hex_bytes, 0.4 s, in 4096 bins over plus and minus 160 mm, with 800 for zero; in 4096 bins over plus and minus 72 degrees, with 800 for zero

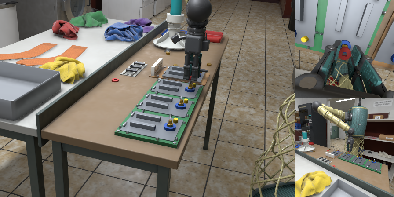R 184 433 1162, 1 100 0, 33 0 94, 26. Camera 515, 2 42 91, 100 -5 0

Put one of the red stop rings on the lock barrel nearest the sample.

7FF7F88F6800800800FCE
